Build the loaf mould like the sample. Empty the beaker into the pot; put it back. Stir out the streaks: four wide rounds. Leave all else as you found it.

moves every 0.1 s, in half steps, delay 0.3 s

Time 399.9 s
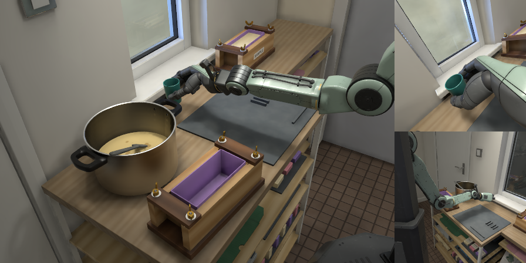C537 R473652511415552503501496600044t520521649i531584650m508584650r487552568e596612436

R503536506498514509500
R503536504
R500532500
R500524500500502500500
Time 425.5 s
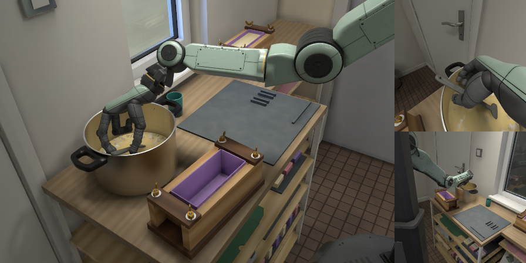C537 R446642427494582444401501511036t519528649i531583650m508583649r487549576e562589435

hold
hold
R501492506
R503480514
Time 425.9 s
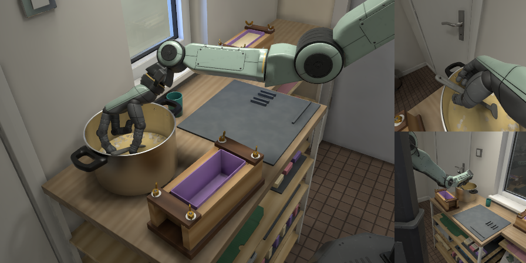C537 R446642427494582444401501511036t519528649i531583650m508583649r487549580e562589435

R502466522
R503452526
R502434520
R500424510
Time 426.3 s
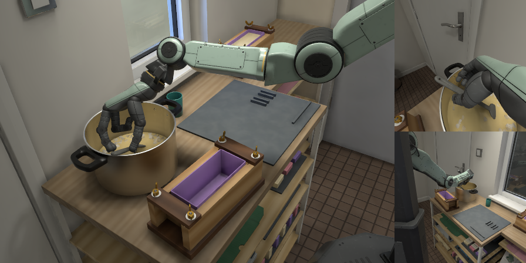C537 R446640428494582444401501511036t519528649i531583650m508583649r487549580e562589436

R501420504
R500426500
R500446500
R500468500
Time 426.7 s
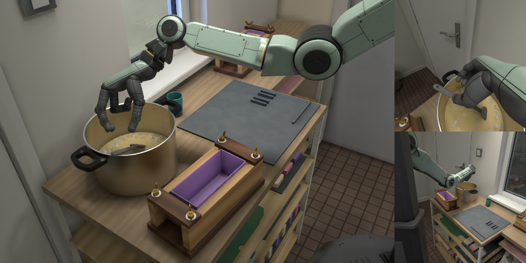C537 R446626432494582444401500511036t519528649i531583650m508583649r487549580e562588438

R500486500
R500496498500500500500
R500500498
hold
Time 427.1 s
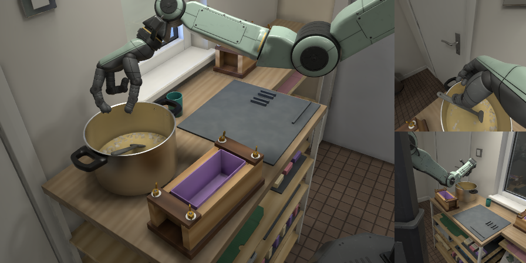C537 R447614433494583444401501511036t519528649i531583650m508583649r487549580e560586439

hold
hold
hold
hold
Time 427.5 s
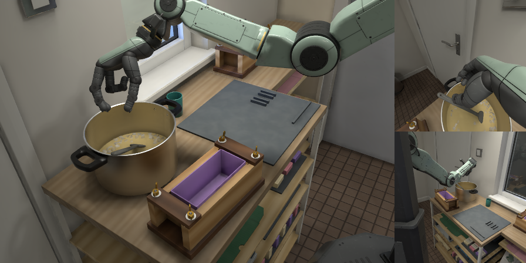C537 R446614432494583444401501511036t519528649i531583650m508583649r487549580e560586438

hold
hold
hold
hold
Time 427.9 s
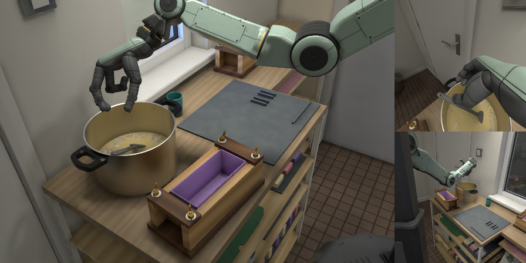C537 R446614432494583444401501511036t519528649i531583650m508583649r487549580e560586439

hold
hold
hold
hold
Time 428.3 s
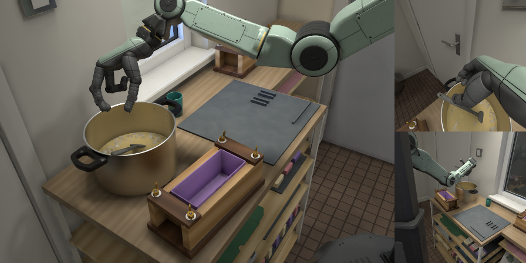C537 R446614432494583444401501511036t519528649i531583650m508583649r487549580e560586439

hold
hold
hold
hold
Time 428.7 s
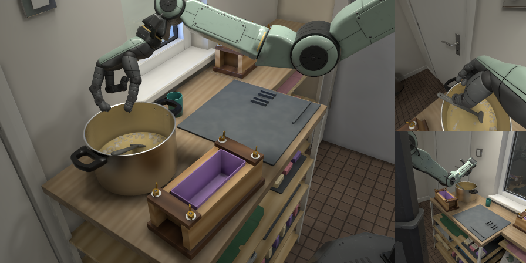C537 R446614432494583444401501511036t519528649i531583650m508583649r487549580e560586439

done
